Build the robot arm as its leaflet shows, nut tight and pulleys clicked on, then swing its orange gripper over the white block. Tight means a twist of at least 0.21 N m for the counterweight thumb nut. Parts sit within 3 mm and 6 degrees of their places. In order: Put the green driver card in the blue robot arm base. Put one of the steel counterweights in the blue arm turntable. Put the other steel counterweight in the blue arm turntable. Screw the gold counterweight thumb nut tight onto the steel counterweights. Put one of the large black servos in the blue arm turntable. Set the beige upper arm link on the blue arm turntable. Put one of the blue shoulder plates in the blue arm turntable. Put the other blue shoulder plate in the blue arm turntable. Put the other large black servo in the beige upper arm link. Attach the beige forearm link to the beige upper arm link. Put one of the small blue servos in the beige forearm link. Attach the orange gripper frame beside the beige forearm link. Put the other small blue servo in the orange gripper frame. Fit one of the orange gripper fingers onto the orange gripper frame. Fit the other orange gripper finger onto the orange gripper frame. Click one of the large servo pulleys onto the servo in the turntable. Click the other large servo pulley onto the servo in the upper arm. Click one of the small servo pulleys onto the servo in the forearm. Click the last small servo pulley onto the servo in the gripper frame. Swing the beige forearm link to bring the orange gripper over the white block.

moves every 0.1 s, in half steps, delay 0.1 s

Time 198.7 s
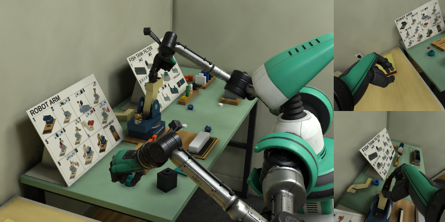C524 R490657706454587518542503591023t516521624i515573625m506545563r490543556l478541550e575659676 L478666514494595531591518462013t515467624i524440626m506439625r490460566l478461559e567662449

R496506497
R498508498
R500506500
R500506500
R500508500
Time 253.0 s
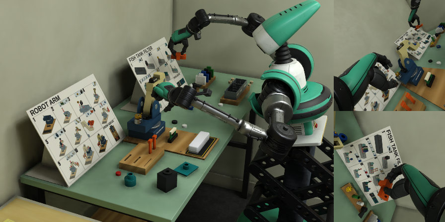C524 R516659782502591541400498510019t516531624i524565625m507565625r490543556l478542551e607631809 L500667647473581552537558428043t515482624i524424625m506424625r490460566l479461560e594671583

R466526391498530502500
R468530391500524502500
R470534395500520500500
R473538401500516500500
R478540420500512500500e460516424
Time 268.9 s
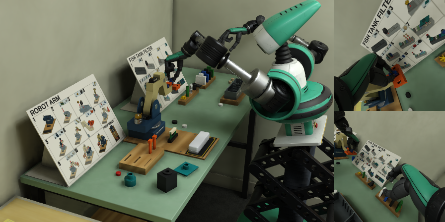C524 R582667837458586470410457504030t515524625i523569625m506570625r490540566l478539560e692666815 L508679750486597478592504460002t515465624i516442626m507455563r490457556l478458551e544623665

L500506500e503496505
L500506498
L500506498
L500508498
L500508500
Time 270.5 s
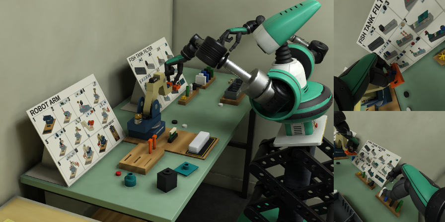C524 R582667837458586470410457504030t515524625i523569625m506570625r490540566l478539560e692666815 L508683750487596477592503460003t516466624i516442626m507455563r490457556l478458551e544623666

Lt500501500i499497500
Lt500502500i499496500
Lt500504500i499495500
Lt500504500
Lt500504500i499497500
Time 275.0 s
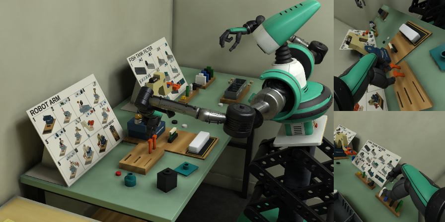C524 R582667837458586470410457504030t515524625i523569625m506570625r490540566l478539560e692667815 L488697641480598510460501408012t515472625i515434626m506457574r490460566l478460560e563660595

L500530500500500502500
L502526500t499497500i500504500
L502516500t500495500i501506500
L502506502t500495500i501506500
Lt500497500i500505500
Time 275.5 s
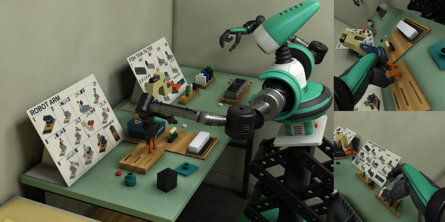C524 R582667837458586470410457504030t515524625i523569625m506570625r490540566l478539560e692667815 L488703641479597509460500408008t515470625i516437626m506457574r490460566l478460560e564661594

Lt500496498i500506498
Lt501491497i501510496m500500497r500500497l501500498
Lt501487496i502512496
Lm500500497r500500497l501500497
L500484500i502510497m500500497r500500497
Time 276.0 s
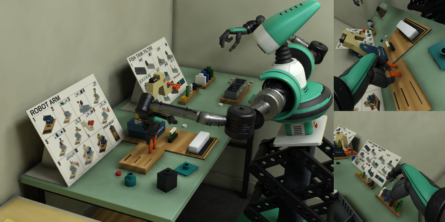C524 R582667837458586470410457504030t515524625i523569625m506570625r490540566l478539560e692667815 L488703641479597509460500408007t515469624i515439625m506456572r490460563l479460558e564661594

L500460500m500500497l501500498
L498432502m500500497r500500497l500500498
L493410505
L482398514i501511496m500500497r500499497l500500498
L468396526
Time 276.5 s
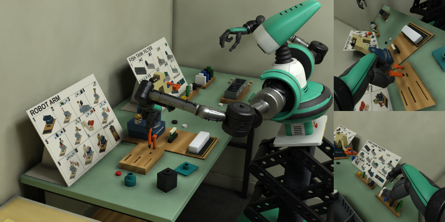C524 R582667837458586470410457504030t515524625i523569625m506570625r490540566l478539560e692667815 L487688642479597510460500408006t515469624i516439626m506456568r490460560l479460555e562659595

L462402539498500500500t502488497m500500497r500499497l500499498e448456554
L463406551e452450560
L467412562m500500497r500499498l500499498e453448564
L472420573498500502500e456452569
L477424584498500502500
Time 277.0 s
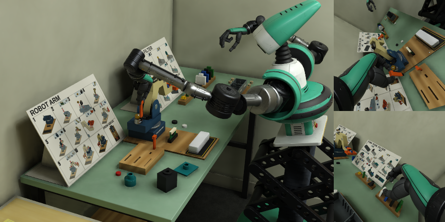C524 R582667837458586470410457504030t515524625i523569625m506570625r490540566l478539560e692667815 L478665653480597509460500408006t515469624i515439625m506456564r490458557l478459552e550648608

L482432588m500499499r499498499l500499499
L485440595498500502500
L491448600
L496456606498500502500
L500462607496500501500e489466581
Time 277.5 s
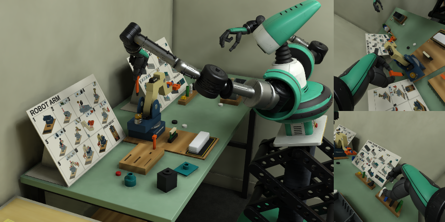C524 R582667837458586470410457504030t515524625i523569625m506570625r490540566l478539560e692666815 L474649677479598507460498408007t515469624i515439625m506455562r489457555l478458551e541638627

L503470609495500503500e494470578
L507474610e495474578
L513482611498500502500e497482578
L515486611498498502500
L519494612498500502500
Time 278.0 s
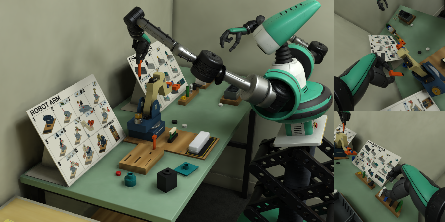C524 R582667837458586470410457504030t515524625i523569625m506570625r490540566l478539560e692667815 L475643704478597504460495408007t515469624i515439625m506455562r489457555l478458551e539631648

L523500610498500502500
L529506611498500502500
L534512609
L538520604498500502500e512498546
L545526599
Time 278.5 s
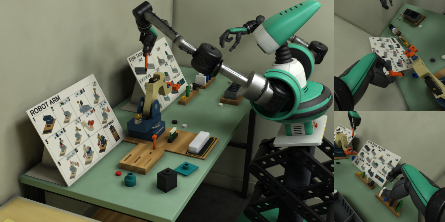C524 R582667837458586470410457504030t515524625i523569625m506570625r490540566l478539560e692667815 L482644732477597502461492408007t515469624i515439625m506455562r489457555l478458551e540630666

L552534590
L562546581
L567554559
L570560536500500500500e486508452
L561556512e489504448
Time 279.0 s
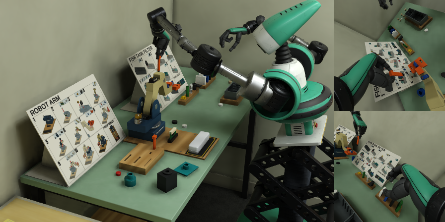C524 R582667837458586470410457504030t515524625i523569625m506570625r490540566l478539560e692666815 L495655752477597500461491409007t515469624i515439625m506455562r489457555l478458551e540632669

L544548500e492506453
L523534493
L509518495
L504508499500500500500
hold
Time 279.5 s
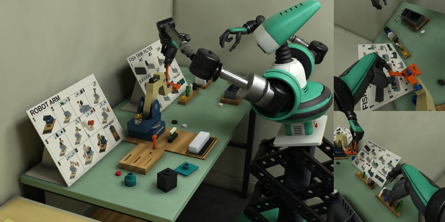C524 R582667837458586470410457504030t515524625i523569625m506570625r490540566l478539560e692666815 L503664753476597500461491409007t515469624i515439625m506455562r489457555l478458551e538633660

L500498498
hold
hold
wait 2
L500502500502500500500
L500506500504502503500
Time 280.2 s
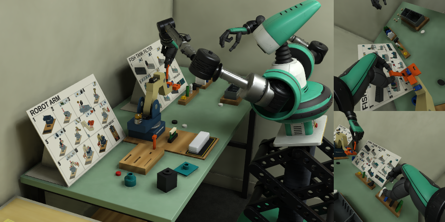C524 R582667837458586470410457504030t515524625i523569625m506570625r490540566l478539560e692666815 L503664753476597500461491409007t515469624i515439625m506455562r489457555l478458551e538633660

L500508498503504505500t500488497i502511497
L502508498
L500508500
L500508500
L500508500
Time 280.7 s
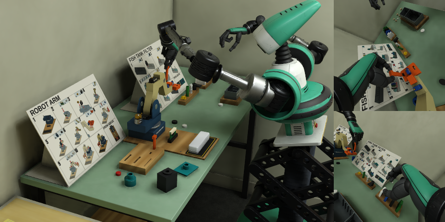C524 R582667837458586470410457504030t515524625i523569625m506570625r490540566l478539560e692666815 L503666753474597503459492409007t515468624i516438626m506455562r489457555l478458551e537634658

L500508498
L500510498
L500512498
L500512500
L500510500
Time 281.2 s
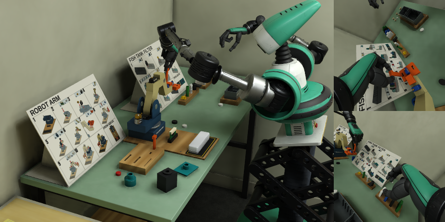C524 R582667837458586470410457504030t515524625i523569625m506570625r490540566l478539560e692666815 L503668753474597502459491409006t514468624i516438626m506455562r489457555l478458551e537635657

L500510498
L500512498
L500512498
L500512500t502489496
L500510500
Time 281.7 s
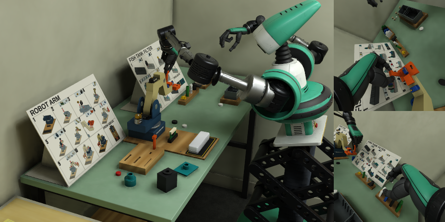C524 R582667837458586470410457504030t515524625i523569625m506570625r490540566l478539560e692666815 L503671753474597502459491409007t514468624i516438626m506455562r489457555l478458551e536637656

L500510498
L500510498e500498498
L500512498
L500512498
L500512498
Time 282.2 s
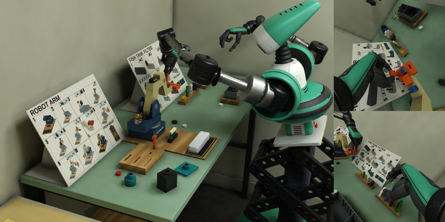C524 R582667837458586470410457504030t515524625i523569625m506570625r490540566l478539560e692667815 L503674752474597502459492409006t515468624i516438626m506455562r489457555l478458551e536637656

L500510500
L500510500
L500510500
L500512498
L500512498
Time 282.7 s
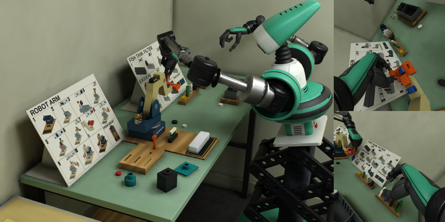C524 R582667837458586470410457504030t515524625i523569625m506570625r490540566l478539560e692667815 L503677752474597502459491409006t515468624i516438626m506455562r489457555l478458551e535638655

L500512498
L500510498
L500510498
L500512500
L500512500
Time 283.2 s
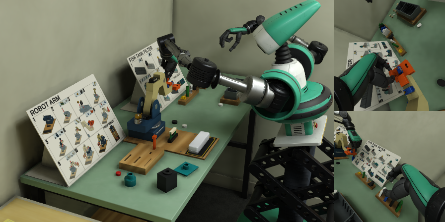C524 R582667837458586470410457504030t515524625i523569625m506570625r490540566l478539560e692667815 L503680752474597502459491409006t515468624i516438626m506455562r489457555l478458551e535640655

L500512498
L500510498
L500508498
L500504500
hold
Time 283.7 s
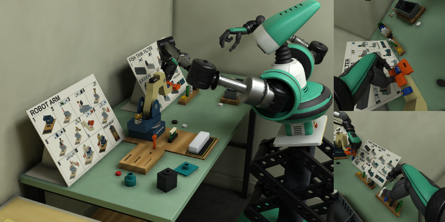C524 R582667837458586470410457504030t515524625i523569625m506570625r490540566l478539560e692667815 L503683752474597502459491409006t515468624i516438626m506455562r489457555l478458551e535641654

hold
Lt501495499i501506499
Lt500499500i500499500
Lt500501500
Lt500501500i500498500
Lt500502500i500498500
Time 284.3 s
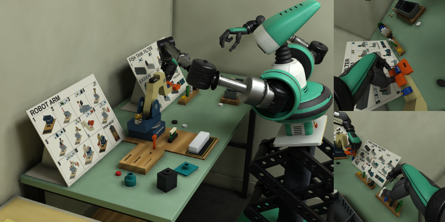C524 R582667837458586470410457504030t515524625i523569625m506570625r490540566l478539560e692667815 L503683752474597502459492409008t515469624i516437626m506455562r489457555l478458551e535641654

Lt500502500i500497500
Lt500504500i499495500
Lt500502500i499494500
hold
Li500498500m500501504r500502502l501502502
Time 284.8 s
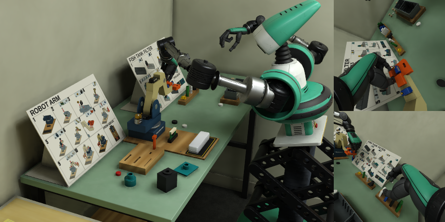C524 R582667837458586470410457504030t515524625i523569625m506570625r490540566l478539560e692667815 L503683752474597502459491409015t515473624i515432626m506455562r489457555l478458551e535641654

L500484498t500501500m500502507r500503504l501502503
L500456498t500502500i500501500m500502507r500502507l501502506e508480503
L499424494m500500506r500500505l500500504e512470502
L500400486t500501500m500499504r500500503l500500503e514464502
L498396467500500498500m500499504r500500502l500500502e515464490
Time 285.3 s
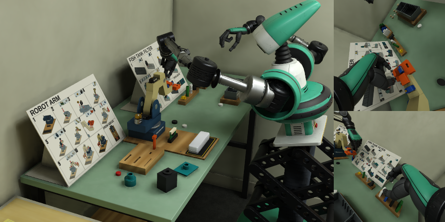C524 R582667837458586470410457504030t515524625i523569625m506570625r490540566l478539560e692666815 L502676752474597503459492409016t515475624i515431626m506457570r490459562l478460556e536638655

L493396449r500500502e518464474
L490414424502498498500m500500502r500500502l501500502e512474455
L489432406r500500502e511488435
L484458391502500498500e511502421
L483476385l500501501e511510417
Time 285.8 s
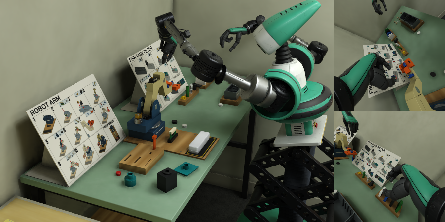C524 R582667837458585470410457504030t515524625i523569625m506570625r490540566l478539560e692667815 L501653737475597504460493409016t515475624i515431626m506457574r490459565l479460559e539631646

L484496381501500496500r500501501e514522413
L486510381501500496500e518530412
L486522381501500496500e522534414
L486528383503498496500e525538417
L485536385e526540425
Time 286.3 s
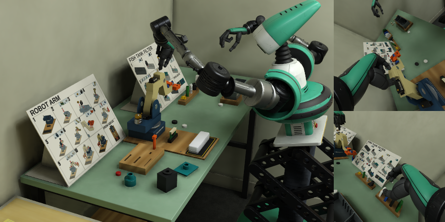C524 R582667837458585470410457504030t515524625i523569625m506570625r490540566l478539560e692667815 L498652708477597506460496409016t515475624i515431626m506457574r490460566l478461560e543636624

L485544389503500496500e529540431
L486548391
L486554393501500496500
L488558397
L487564399500498498500
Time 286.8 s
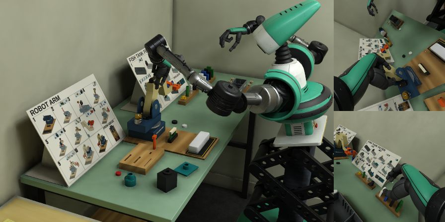C524 R582667837458586470410457504030t515524625i523569625m506570625r490540566l478539560e692667815 L495663680479597508460499408016t515475624i515431626m506457574r490460566l478461560e551647607

L489570404502500498500
L488576410
L489582420
L491586432
L494582453
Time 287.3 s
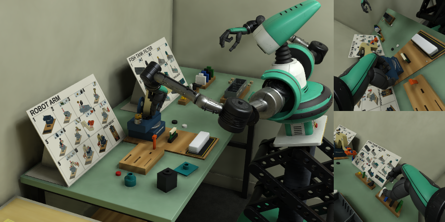C524 R582667837458586470410457504030t515524625i523569625m506570625r490540566l478539560e692667815 L493682656480597510460501408016t515475624i515431626m506457574r490460566l478461560e560657597

L498570473
L499548490
L500522498
hold
hold
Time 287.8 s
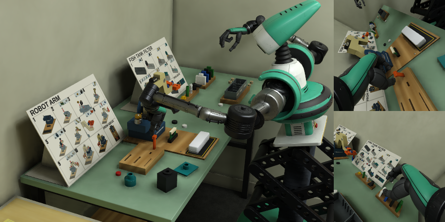C524 R582667837458586470410457504030t515524625i523569625m506570625r490540566l478539560e692667815 L492697650480598509460501408016t515475624i515431626m506457574r490460566l478461560e564660594

hold
L500510502
L500520502
L500524502
L500522502
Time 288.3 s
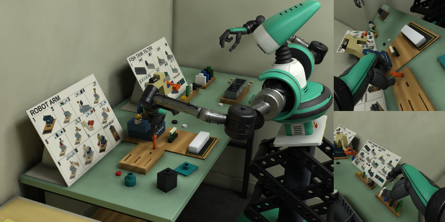C524 R582667837458586470410457504030t515524625i523569625m506570625r490540566l478539560e692667815 L492699650480598509460500408016t515475624i515431626m506457574r490460566l478461560e564661594

L500518500
L500514500
hold
hold
hold
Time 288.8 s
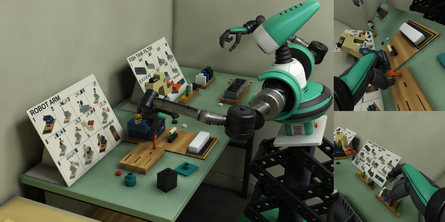C524 R582667837458586470410457504030t515524625i523569625m506570625r490540566l478539560e692667815 L492703650480598509460500408016t515475624i515431626m506457574r490460566l478461560e564661594

Lt500496500i500506500
hold
Lt500496500i500506500
Lt500496500i500506500
Lt500496500i501506500
Lt501500500i500502499
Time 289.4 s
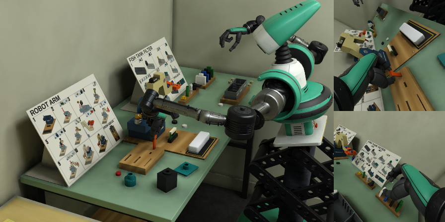C524 R582667837458586470410457504030t515524625i523569625m506570625r490540566l478539560e692667815 L492703650480598509460500408008t515471624i515438626m506457574r490460566l478461560e564661594

Lt501496499i501506498m500500499r500500499l501499499
Lt501491497i501509496m500500497r500500497l501499498
Lt501488496i502511496l501500497
Li502510497m500500497r500500497l501500497
Lt501488497i502511497m500500497r500500497
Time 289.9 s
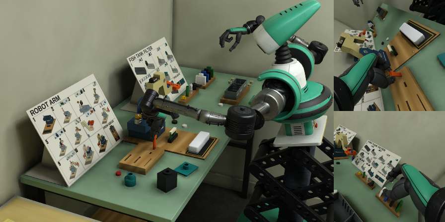C524 R582667837458586470410457504030t515524625i523569625m506570625r490540566l478539560e692667815 L492703650480598509460500408007t515470624i516440625m506456572r490460563l479461557e564661594

Lm500500497r500500497l501500498
Lt500489497m500500497r500500497l500500498
hold
Lm500500497r500499497l500500498
L502496500
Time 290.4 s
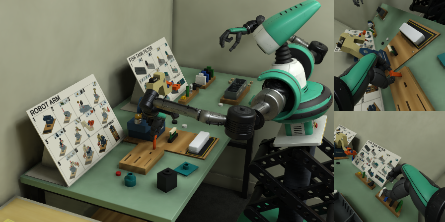C524 R582667837458586470410457504030t515524625i523569625m506570625r490540566l478539560e692667815 L492703650480598509460501408007t515470624i516440625m507456568r490460560l479461554e564661594

L500474500t501489497m500500497r500499498l500499498
L500446500
L503422508
L507412523m500499498r500499499l500499499e489480509
L515420552e482476514
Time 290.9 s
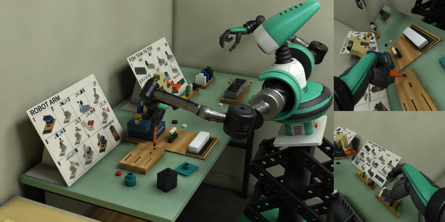C524 R582667837458586470410457504030t515524625i523569625m506570625r490540566l478539560e692667815 L492692651480597509460501408007t515470624i516440625m507456564r490459557l478460552e563660594

L522436580e479474517
Re496504499 L527452597498500500500r500499499l500499499e473478523
L526454602e474476527
L526460602498500502500e469474532
L526458602498500502500e469468536
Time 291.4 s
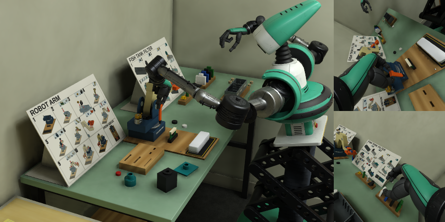C524 R582667837458586470410457504030t515524625i523569625m506570625r490540566l478539560e692667815 L497677672480598508460500408007t515470624i516440625m507455563r490458556l478458551e558654599

L528462603498498502500e466464544
L530462603498498502500
L528464605498500502500
L528466605498500502500
L528470605496500501500e469458568
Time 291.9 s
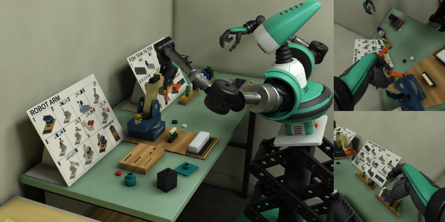C524 R582667837458586470410457504030t515524625i523569625m506570625r490540566l478539560e692666815 L504667699479598505461496408007t515470624i516440625m507455563r490458556l478458551e549645610

L528470605e472460571
L528472605498500502500e476462575
L528474607498500502500e479464580
L530478607t502489497r499499500e485464583
L530482607500500502500e488468585
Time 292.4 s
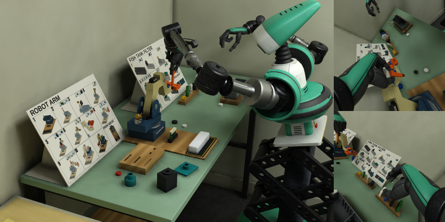C524 R582667837458586470410457504030t515524625i523569625m506570625r490540566l478539560e692667815 L510660725478598501461492408007t515470624i516440625m507455563r490458556l478458551e542636629

L529494601e491478582
L524504590500500502500e494486574
L516520561e494500548
L508532531e495506520
L503524510
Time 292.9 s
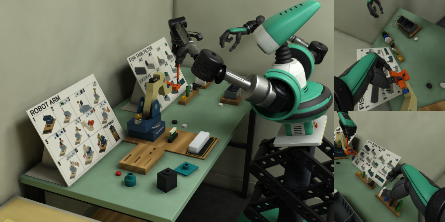C524 R582667837458586470410457504030t515524625i523569625m506570625r490540566l478539560e692667815 L515661747477597500461491408007t516470624i516440625m507455563r490457556l478458551e539631648

L502514502
hold
hold
hold
hold
hold
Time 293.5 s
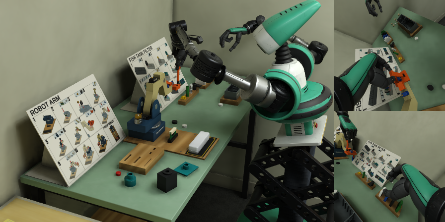C524 R582667837458586470410457504030t515524625i523569625m506570625r490540566l478539560e692667815 L516664748477597501461491408007t516470624i516440625m507455563r490457556l478458551e539631649

hold
hold
L500500498
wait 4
L500502502
L500504502
L498506502
L498506502
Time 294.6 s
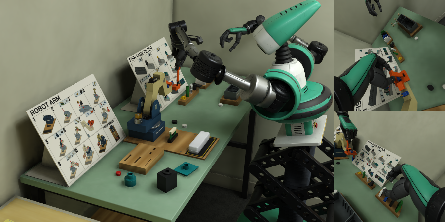C524 R582667837458586470410457504030t515524625i523569625m506570625r490540566l478539560e692667815 L515665748477597501461491408007t516470624i516440625m507455563r490457556l478458551e539632649

L498506502
L500506500
L500506498
L500508498
L500510500
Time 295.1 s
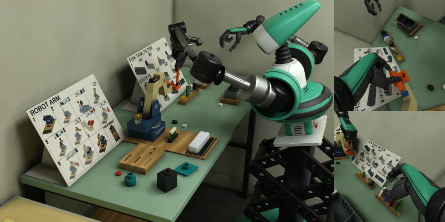C524 R582667837458586470410457504030t515524625i523569625m506570625r490540566l478539560e692667815 L515666748477597501461491408007t516470624i516440625m507455563r490457556l478458551e538632649

L500512500
L500512498
L500510498
L500510498
L500510498
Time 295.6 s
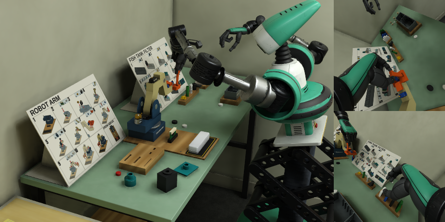C524 R582667837458586470410457504030t515524625i523569625m506570625r490540566l478539560e692667815 L515669748477597501461491408007t516470624i516440625m507455563r490457556l478458551e538634648

L500512498
L500512500
L500512500
L500512498
L500512498
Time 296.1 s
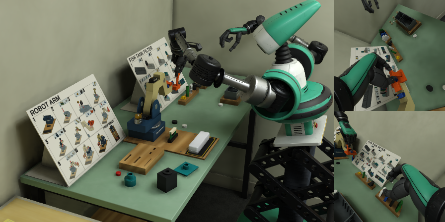C524 R582667837458586470410457504030t515524625i523569625m506570625r490540566l478539560e692667815 L515672748477597501461491408007t516470624i516440625m507455563r490457556l478458551e537635647

L500510498
L500510500
L500510498
L500512498
L500512498e502494498
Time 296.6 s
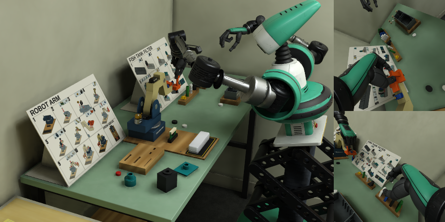C524 R582667837458586470410457504030t515524625i523569625m506570625r490540566l478539560e692667815 L515675747477597501461491408007t516470624i516440625m507455563r490457556l478458551e537636647

L500512500e503496496
L500510500
L500512498
L500510498
L500510498
